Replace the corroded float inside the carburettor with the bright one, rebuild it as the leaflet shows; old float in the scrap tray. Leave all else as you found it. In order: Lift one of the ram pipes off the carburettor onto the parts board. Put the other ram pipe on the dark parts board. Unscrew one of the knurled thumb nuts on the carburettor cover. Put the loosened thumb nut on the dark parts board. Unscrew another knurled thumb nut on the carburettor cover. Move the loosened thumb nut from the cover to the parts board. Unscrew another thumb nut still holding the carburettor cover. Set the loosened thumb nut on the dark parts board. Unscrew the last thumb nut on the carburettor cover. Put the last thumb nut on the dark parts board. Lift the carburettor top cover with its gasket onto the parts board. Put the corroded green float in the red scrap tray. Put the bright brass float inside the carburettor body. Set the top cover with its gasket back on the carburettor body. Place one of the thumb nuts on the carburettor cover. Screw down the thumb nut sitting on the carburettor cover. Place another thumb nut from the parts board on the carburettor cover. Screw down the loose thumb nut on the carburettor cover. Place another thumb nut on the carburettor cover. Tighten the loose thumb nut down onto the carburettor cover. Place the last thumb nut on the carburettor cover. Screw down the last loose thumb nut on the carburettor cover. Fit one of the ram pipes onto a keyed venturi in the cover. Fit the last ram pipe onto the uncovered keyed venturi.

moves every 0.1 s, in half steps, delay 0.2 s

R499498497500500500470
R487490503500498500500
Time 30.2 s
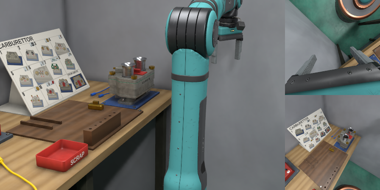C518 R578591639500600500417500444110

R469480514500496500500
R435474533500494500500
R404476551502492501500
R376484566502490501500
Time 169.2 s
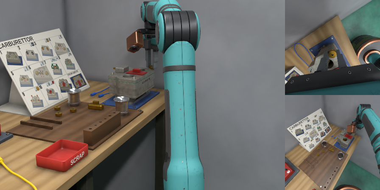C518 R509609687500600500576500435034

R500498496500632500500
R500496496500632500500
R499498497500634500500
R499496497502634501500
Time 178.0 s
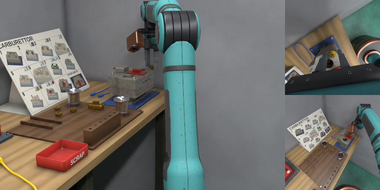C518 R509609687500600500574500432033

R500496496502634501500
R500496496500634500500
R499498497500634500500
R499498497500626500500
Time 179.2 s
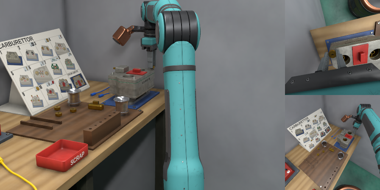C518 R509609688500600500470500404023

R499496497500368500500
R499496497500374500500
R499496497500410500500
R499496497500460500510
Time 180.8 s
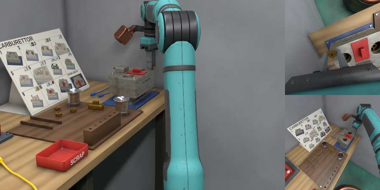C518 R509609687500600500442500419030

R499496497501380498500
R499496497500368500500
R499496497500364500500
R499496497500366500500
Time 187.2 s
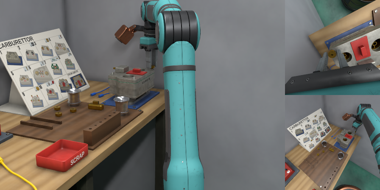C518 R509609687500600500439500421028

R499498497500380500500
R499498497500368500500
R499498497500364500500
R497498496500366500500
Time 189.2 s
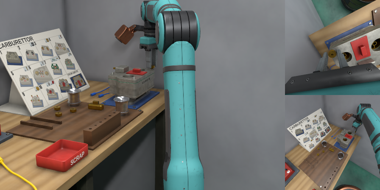C518 R509609688500600499439499421030

hold
hold
R499496497500500500500
R499498497500476500470
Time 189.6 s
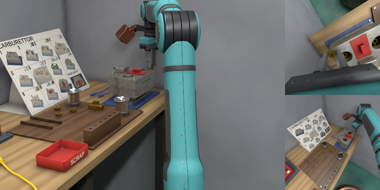C518 R509608687500600500437500423030

R499498497500434500500
R499498497500396500500
R499498497500374500500
R499498497500368500500
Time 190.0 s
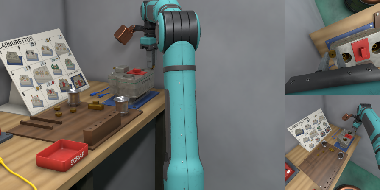C518 R509608688500600500454501411022

R499498497498366499500
R499498497498366499500
R499498497498366499500
R499498497500390500500
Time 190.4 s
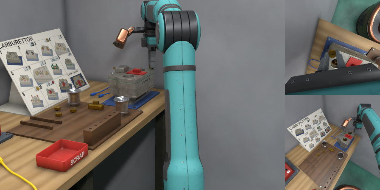C518 R509608688500600500528500404022

R499498497500432500500
R499498497500494500510
R499498497498558499508
R499496497500604500500
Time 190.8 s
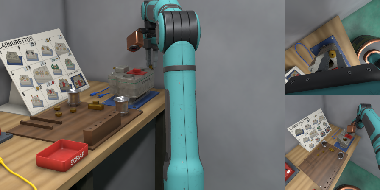C518 R509608688500600500576500436024

R499496497500628500500
R500496496500632500500
R500496496500634500500
R499496497500634500500
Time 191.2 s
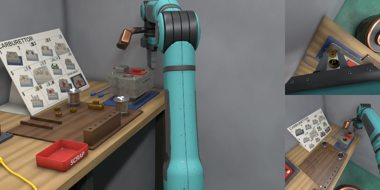C518 R509608688500600500530500404030

R499496497502634501500
R499496497503610499500
R500498496503568499500
R499498497500504500470
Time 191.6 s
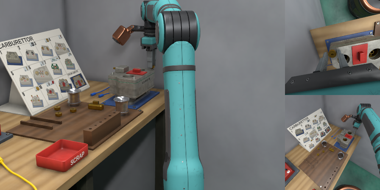C518 R509608688500600499453499412030

R499498497500440500500
R499496497500394500500
R499496497500372500500
R499496497500366500500
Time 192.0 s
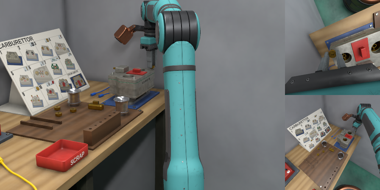C518 R509608688500600500453500412022

R499496497500366500500
R499496497500366500500
R499496497500368500500
R499496497500390500500
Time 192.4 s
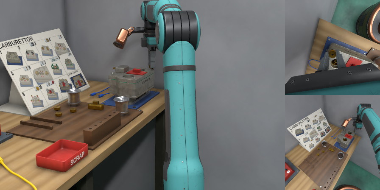C518 R509608688500600500529500404022

R499492497500432500500
hold
hold
hold
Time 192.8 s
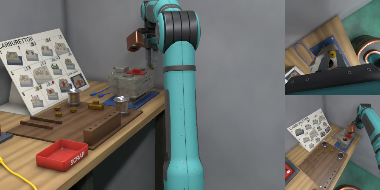C518 R509608688500600500577500436022

hold
R499494497
R499496497500508500510
R499496497500544500508
R499498497500586500500
R499500497500618500500
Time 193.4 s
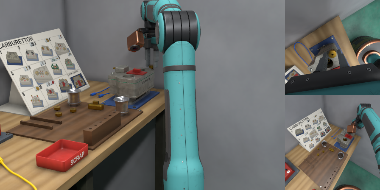C518 R509608687500600500576500435032

R499498497500630500500
R499498497502632501500
R499496497502632501500
R500498496502634501500
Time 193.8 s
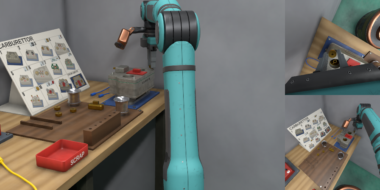C518 R509608688501600499520499402030

R500496496502626501500
R499498497500590500500
R499496497500540500470
R499498497500472500500
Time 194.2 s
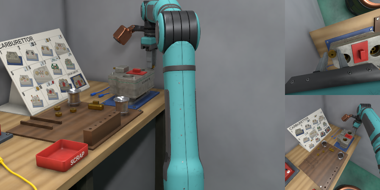C518 R509608687500600500447500415030

R499496497502416501500
R500496496502380501500
R499496497500368500500
R499498497500366500500
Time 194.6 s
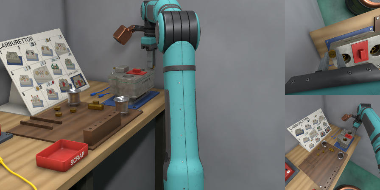C518 R509608687500600500461500408022

R499498497500366500500
R499498497500368500500
R499496497500374500500
R499494497501412498500
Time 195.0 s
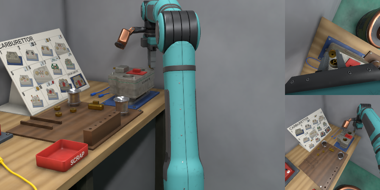C518 R509608687500600500538500408022

R499492497501452498500
R499492497
hold
hold
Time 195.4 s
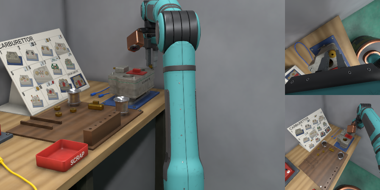C518 R509608687500600501577500436022

hold
R495474491500504500500
R489452481500506500500
R466442447500512500500
R442450414500518500500
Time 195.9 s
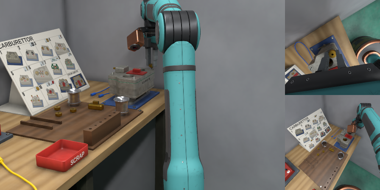C518 R509606687500600501577500436022

R421468383500524500500
R413482373499526502500
R412492367499528502500
R411496369499528502500
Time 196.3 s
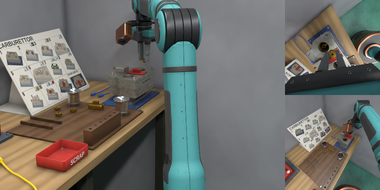C518 R499599673501600501570500428022

R410496366499528502500
R410498366499526502500
R410502366499526502500
R411512369499526502500
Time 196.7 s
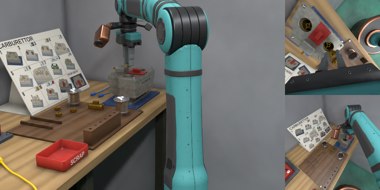C518 R484598651501600500557500418022

R417538379499526502500
R426570392499526502500
R443606416499528502500
R458628439499528502500
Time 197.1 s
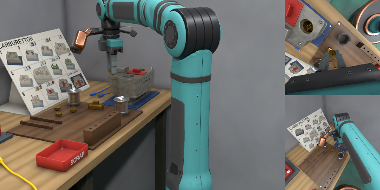C518 R470602630501600500544500410022

R476632463499524502500
R486620480499520502500
R496596489500514500500
R500574496500510500500
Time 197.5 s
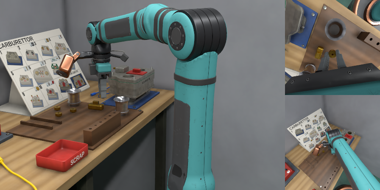C518 R463623620500600500529500404022

R502546496
R501524498
R501508498
R501500498502500501516
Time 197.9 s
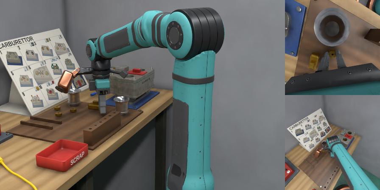C518 R462635619500600500524500403022

hold
R501498498
R500498500500500500500
hold
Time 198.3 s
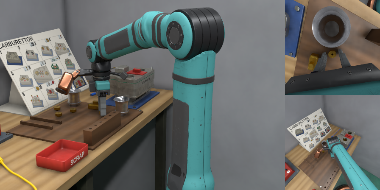C518 R463636619500600500524500403038

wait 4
R503498499
hold
hold
R503474499500502500500
R503444499500506500500
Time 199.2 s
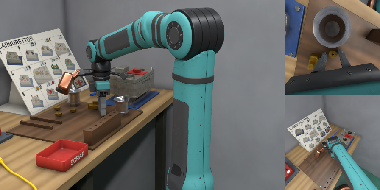C518 R463636619500600500524500403038

R504404506500516500500
R505378513500526500534
R511364537500534500500
R517366560500536500500
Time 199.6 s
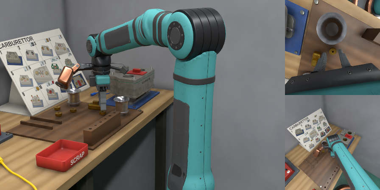C518 R463629620500600500520500402038

R528390592500536500500
R535422620500536500500
R541456638500538500500
R545480649500538500500
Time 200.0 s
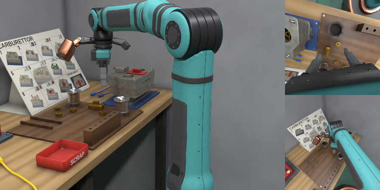C518 R465607628500600500501500400072

R545494654501538498500
R546498652501536498500
R542500641501534498500
R536502622503528499500
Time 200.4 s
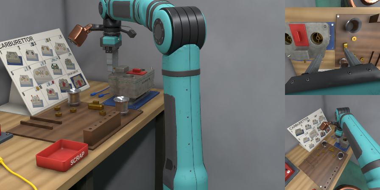C518 R472601653499600499478499402072

R526514584503520499500
R515530546
R505542516
R501544503
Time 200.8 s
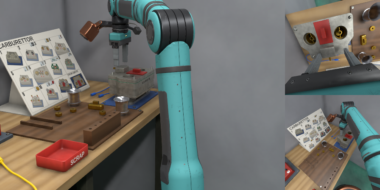C518 R478602674500600500462500408072

R498532499500500500500
hold
hold
hold
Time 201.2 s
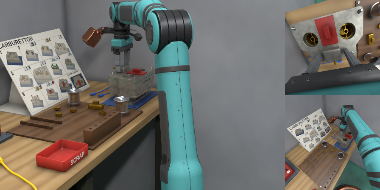C518 R479609677500600500460500408072

hold
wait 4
R500498496500500500460
R500498496500500500460
R499498497500500500460
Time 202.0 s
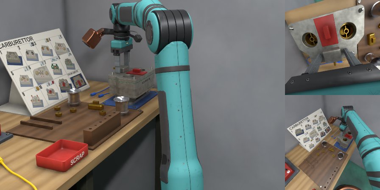C518 R479610677500600500460500408068

R499496497500502500490
R499496497500502500490
R499496497500500500490
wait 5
R499480497
R499462497
R500442496
R498436490
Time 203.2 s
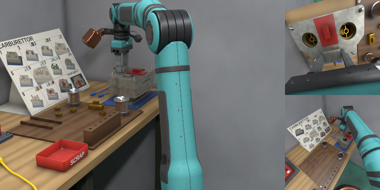C518 R478609677500600500460500408052

R486434464
R469440431
R450452393
R440468368501500498500
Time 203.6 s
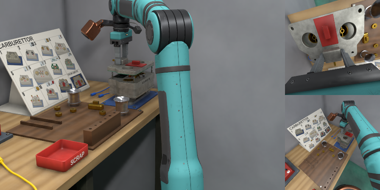C518 R477600674499600500460500408052

R433484356
R433490351
R431494350
R432494348
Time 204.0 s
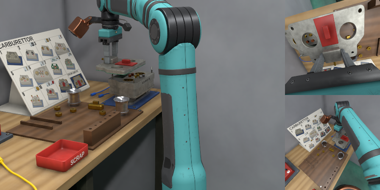C518 R467595653500600501460501408052

R432494348
R432496348
R432498348
R433504351
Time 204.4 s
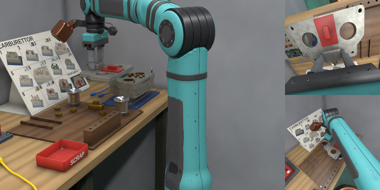C518 R456595628500600501460501408052

R437528360
R445560372
R456598398
R468624424
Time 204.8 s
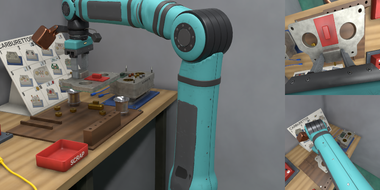C518 R445598603500600501460501408052

R480630455
R488624474
R496600489
R501576494
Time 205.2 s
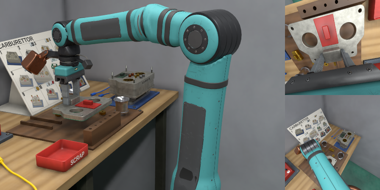C518 R439619591500600501460501408052

R504546497
R503522499
hold
R501500498500500500521
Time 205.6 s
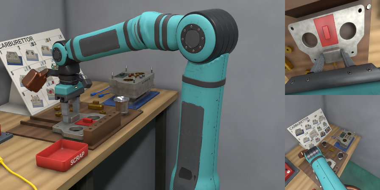C518 R439632590500600500460500408052

hold
hold
hold
hold
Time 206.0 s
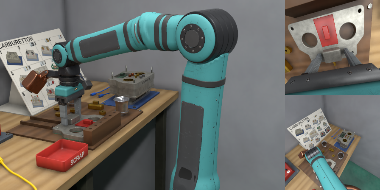C518 R439633590500600500460500408073

hold
hold
hold
R504500502
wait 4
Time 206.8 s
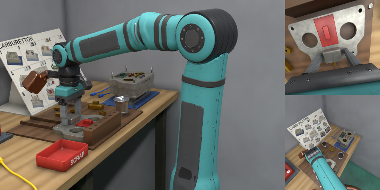C518 R439633590500600500460500408073

R501474498
R503448499500504500500
R504414502500518500500
R508394511500534500500
R518378536500548500500
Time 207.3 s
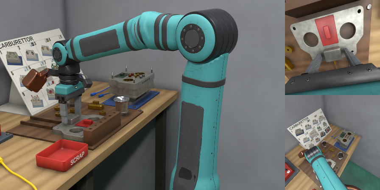C518 R439630590500600500460500409073

R531380564500558500460
R547404599500562500460
R558436622500564500460
R566466637501564498500
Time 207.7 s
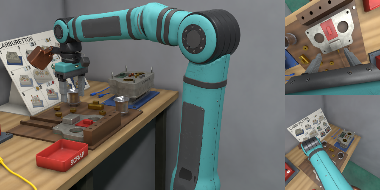C518 R441611595500600500439500421071

R570486644501566498500
R571496646501566498500
R570500648501566498500
R570500648501564498500
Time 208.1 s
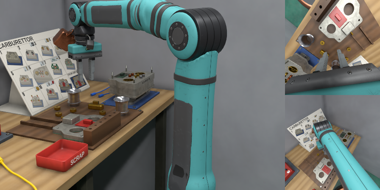C518 R451603617500600500414500449031

R570500648501564498500
R572500647501564498500
R572502647503564499500
R571508646503564499500
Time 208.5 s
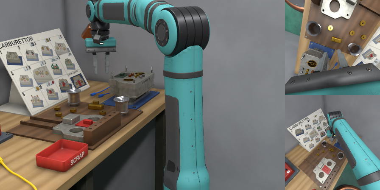C518 R462603642500600499401500485031

R566516637503562499500
R554530611501552498500
R539544579501540498500
R522552542501524498500
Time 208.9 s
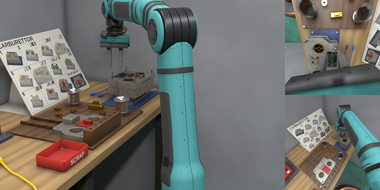C518 R474604666499600500403500522031

R509550518
R501534503
hold
R499504497
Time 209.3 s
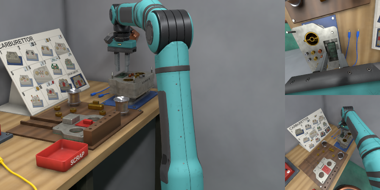C518 R479612677500600500408500540031

hold
hold
hold
hold
